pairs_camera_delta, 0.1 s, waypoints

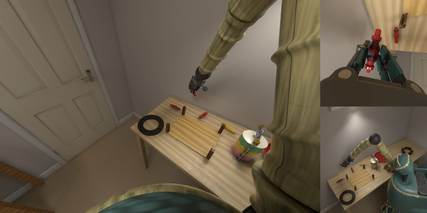R 257 -140 827, 6 23 97, -93 35 -3, 28. Base. Head -8 40. Camera 700, 0 -77 -64

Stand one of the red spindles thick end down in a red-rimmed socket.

position x=+4 y=+1 z=-11 rotation rx=+1.7 ry=+0.0 rz=+0.4 grip=-28 | base forward=+0 left=+0 turn_left=+0.0
